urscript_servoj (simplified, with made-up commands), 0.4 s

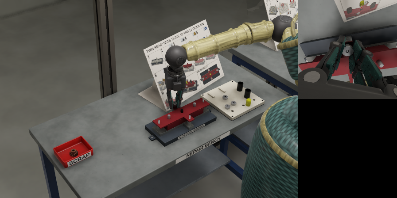R joints 103 41 79 112 -82 -85 -76, 675 -101 93, 0 -1 -100, -56 -83 1, 20. Torso joints 612. Base. Camera -318 967 1211, 59 -54 -60, -68 -73 0
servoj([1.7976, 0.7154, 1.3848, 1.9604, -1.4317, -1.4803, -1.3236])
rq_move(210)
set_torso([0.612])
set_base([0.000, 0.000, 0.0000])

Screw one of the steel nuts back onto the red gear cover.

servoj([1.8255, 0.7098, 1.3490, 1.9583, -1.4122, -1.4573, -0.5032])
rq_move(255)
set_torso([0.611])
set_base([0.000, 0.000, 0.0001])
